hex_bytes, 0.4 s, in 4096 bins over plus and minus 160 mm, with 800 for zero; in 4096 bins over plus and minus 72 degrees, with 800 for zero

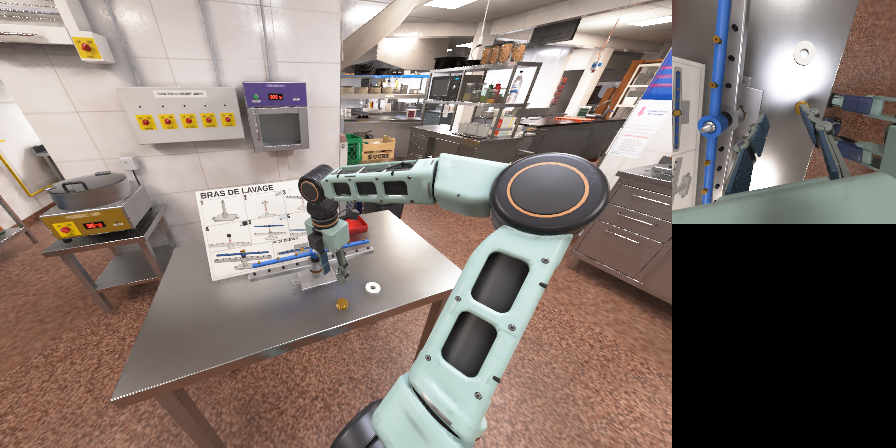R -5 448 479, 11 99 10, 74 -2 -68, 56. Base. Camera 552, 0 51 86, 100 0 0

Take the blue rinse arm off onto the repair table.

92A5024A17CF986897989800800800
